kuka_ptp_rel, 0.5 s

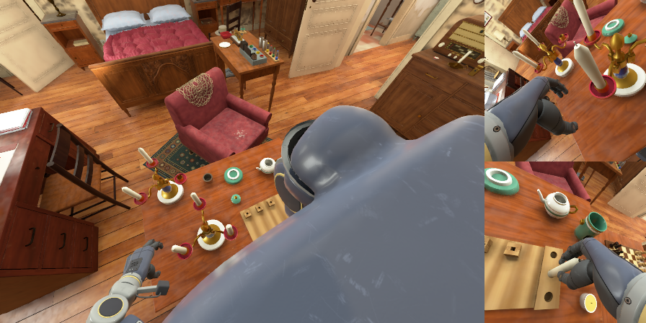R joints 17 -26 59 85 51 -57 -50, 92 -457 85, -4 20 -98, 76 -63 -16, 12, tips 15 33 124, 24 60 125, 6 61 125, -10 41 57, -21 41 52. L joints 29 -32 -13 119 23 -65 -55, 301 150 204, 0 0 -100, -86 51 0, 65, tips 15 -6 124, 24 -87 126, 6 -87 125, -10 -40 66, -22 -39 60. Torso joints 804. Base. Head -45 57. Camera 79 -50 871, 38 -38 -84, -71 -71 0

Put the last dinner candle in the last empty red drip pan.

R: PTP_REL {A1 2.01, A2 -5.96, A3 -4.65, A4 12.00, A5 0.13, A6 -1.35, A7 6.51}
R: GRIP(0.1)
R: SET_thumb({thumb_x 0.1, thumb_y 2.7, thumb_z -1.1})
R: SET_index({index_x -1.1, index_y -2.1, index_z -1.0})
R: SET_middle({middle_x 0.1, middle_y -2.0, middle_z -0.7})
R: SET_ring({ring_x 0.3, ring_y 2.0, ring_z -1.0})
L: PTP_REL {A1 0.00, A2 -0.01, A3 0.04, A4 -0.07, A5 0.05, A6 0.07, A7 -0.07}
L: GRIP(65.6)
